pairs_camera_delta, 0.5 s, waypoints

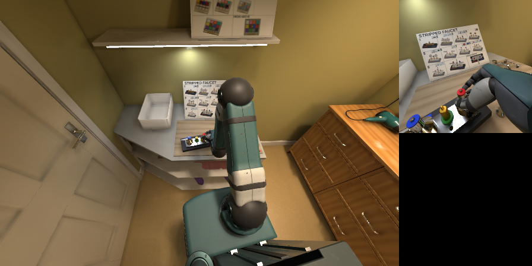R 34 15 900, -61 4 79, 60 -64 49, 14, tips 16 26 125, 15 67 125, 6 43 70. Base. Head -12 52. Camera 821, 0 -62 -78

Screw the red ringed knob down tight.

position x=-3 y=-5 z=-1 rotation rx=-12.0 ry=+11.3 rz=-60.3 grip=-1 thumb thumb_x=+0 thumb_y=+1 thumb_z=+0 index index_x=+0 index_y=+0 index_z=+0 middle middle_x=+0 middle_y=+0 middle_z=+4 | base forward=+0 left=+0 turn_left=+0.1
